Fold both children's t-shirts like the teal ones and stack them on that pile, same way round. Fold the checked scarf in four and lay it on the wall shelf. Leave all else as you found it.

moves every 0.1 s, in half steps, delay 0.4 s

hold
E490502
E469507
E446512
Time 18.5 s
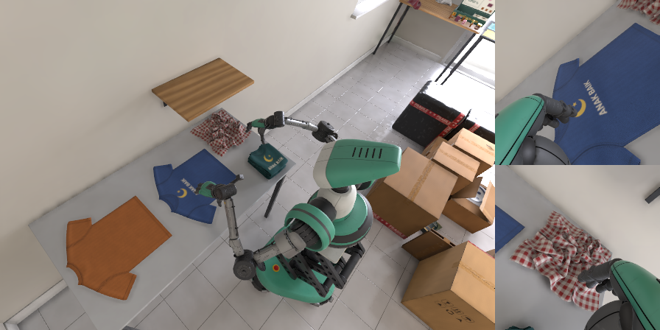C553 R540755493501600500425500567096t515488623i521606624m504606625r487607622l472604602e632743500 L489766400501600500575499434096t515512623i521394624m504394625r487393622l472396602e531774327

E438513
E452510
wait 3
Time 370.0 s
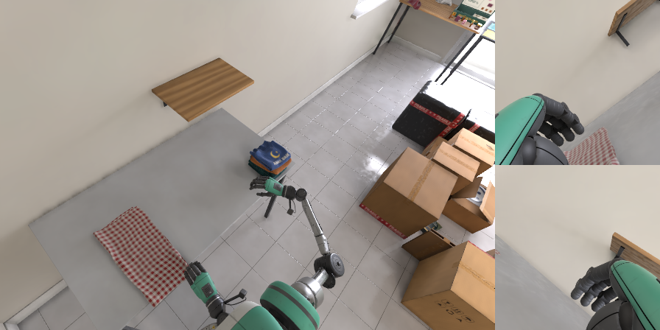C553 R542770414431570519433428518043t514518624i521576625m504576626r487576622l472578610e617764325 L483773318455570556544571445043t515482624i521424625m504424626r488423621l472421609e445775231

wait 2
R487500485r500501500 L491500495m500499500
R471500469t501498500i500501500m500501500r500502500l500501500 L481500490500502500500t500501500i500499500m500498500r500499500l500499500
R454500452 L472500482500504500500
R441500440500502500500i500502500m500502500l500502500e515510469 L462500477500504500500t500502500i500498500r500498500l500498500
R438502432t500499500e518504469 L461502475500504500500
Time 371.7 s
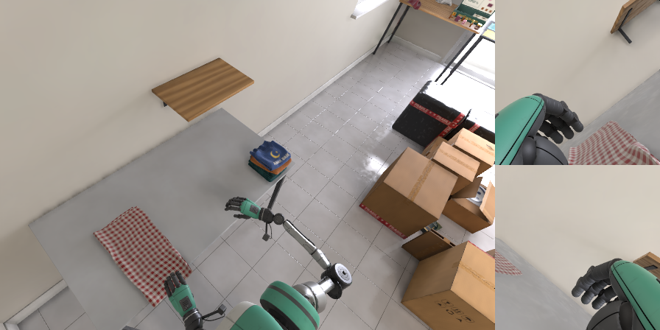C553 R511772381431570521433428520051t515514624i521580625m504580626r487580622l472582610e624762315 L464776307459570559539572443051t515486624i521420625m504420626r488420621l472417609e431768203

R451510439500500503500e479422559 L475510482503504500500
R453516438t500499500i500502500m500502500l500501500e467460551 L476512481501506502500t500501500i500499500m500498500r500499500l500499500
R452518428500502503500e463484547 L474514478501506502500
R453522422t500498500r501501500l501502500e449492551 L472518476501506502500t500502500i500498500r500498500l501498500
R453524419501502502500e429478565 L474522478501506502500r500499500
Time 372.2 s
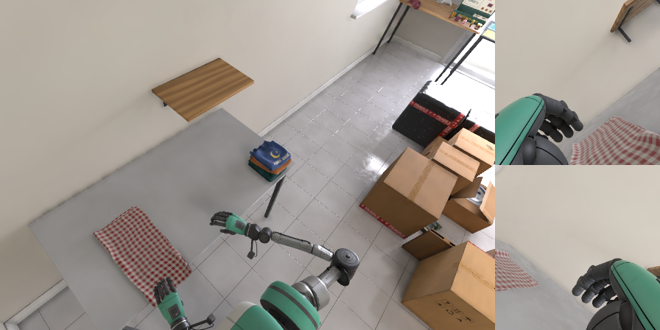C553 R497775365431569522434428520055t515512624i521582625m504581626r487583622l472584610e625744325 L457779301462569561537572442055t515488624i521418625m504418626r487417621l472416609e430764191

R457530421t500498500i500502500m500502500r500502500e398452583 L475526479501506502500t500502500i500498500m500498500r500498500l500498500
R462536427500502500500e366432584 L476528481l500499500
R469536438503504500500t500498500r500502500l500501500e342436570 L480530483502504499500t500502500i500498500r500498500l500499500
R474544438501502502500e338460550 L486536486503506500500
R478550446503502503500i500501500m500501500r500502500l500502500e344488529 L491544489m500499500l500499500
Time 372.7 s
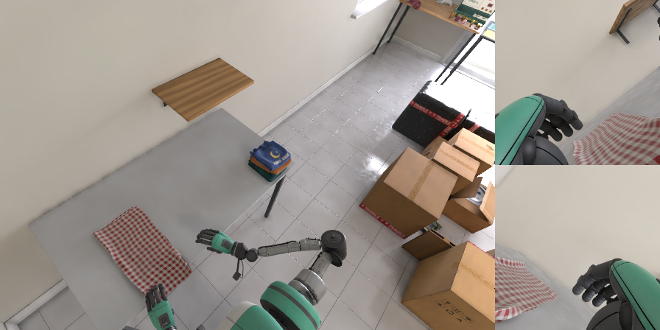C553 R484780345430568523436427521058t515510624i521583625m504583626r488584622l473587610e612737341 L450783296464568564533573441058t515490624i521416625m504417626r487416621l473413609e430758178

R483562452501502504500t500499500e357516513 L498556488504502502500r500499500
R489566459501500504500t500499500m500502500e358520496 L502560490504502502500t500501500m500499500
R495556473e363506480 L504554492504500502500
R496534485501500502500e394490477 L503534495
R498514494e449494486 L503514497
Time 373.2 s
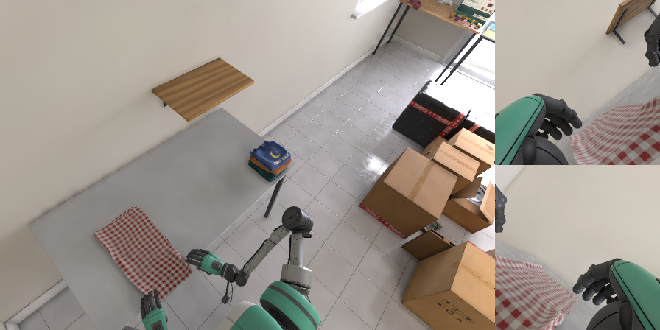C553 R475792328430566525437425522062t515508624i521585625m504585626r488586622l473588609e572725357 L446793292466567567530575441062t515492624i521414625m504415626r487414621l472412609e432757171

R502502499
hold
L500498500
hold
hold
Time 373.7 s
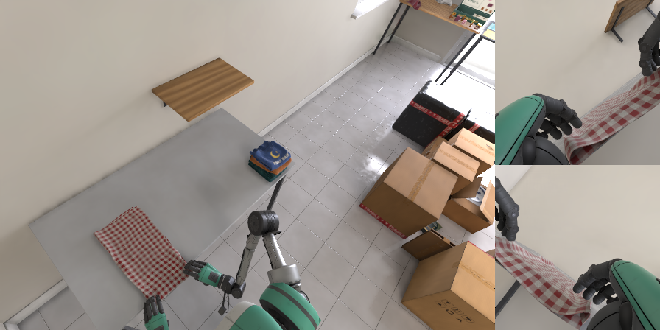C553 R473804321428564525439423522064t515507624i522586625m504587626r487587622l473588610e543727353 L446804290466564569529577443063t515493624i521414625m504414626r487413621l472411609e434761171

hold
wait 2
R498498501500498500500
R500494503498496501500e514496504
R502490506497494503500e526494507
R504486507495492504500e536490509
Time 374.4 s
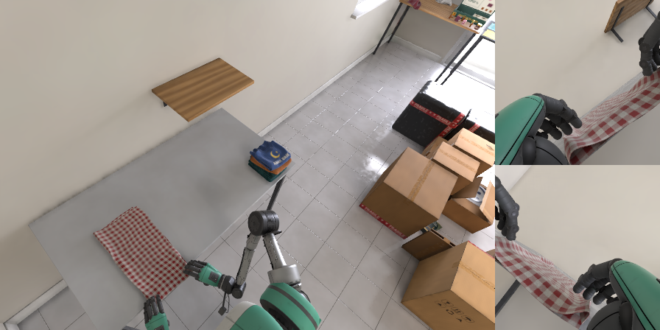C553 R474804321428565525439424522064t515507624i522586625m504587626r487587622l473588610e543727353 L446804290466564569529577443063t515493624i521414625m504414626r487413621l472411609e434761171

R504482507494490505500e546488511
R506480508491488505500e553488510
R509476508491484505500e565484508
R512474505492482506500e573488506
R517474501492482506500e579492504
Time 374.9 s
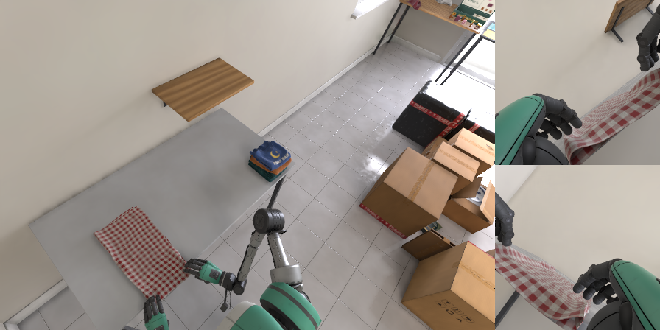C553 R474801322425564520440423520064t515507624i522586625m504587626r487587622l473588610e548725355 L446804290465564569529577443063t515493624i521414625m504414626r487413621l472411609e434761171

R522476498491480505500e588498499
R523476493493478504500e597500494
R526478491496478501500e601506486
R530484486497480500500e603520479
R531488481499480498500e602526472
